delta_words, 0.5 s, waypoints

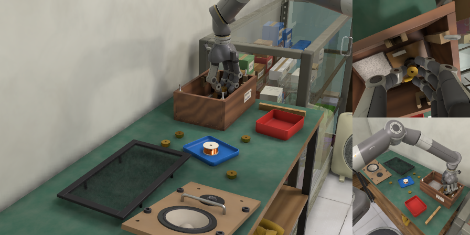R 172 606 1625, 4 100 3, 79 -5 60, 23, tips 0 -21 175, 30 17 176, 0 25 178, -30 14 176. Base. Camera 683, 0 41 91, 100 1 0

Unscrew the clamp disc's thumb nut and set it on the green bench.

R right 3 ccw 61 close 14t500509496i500500500m500491497r500500500 B500500500
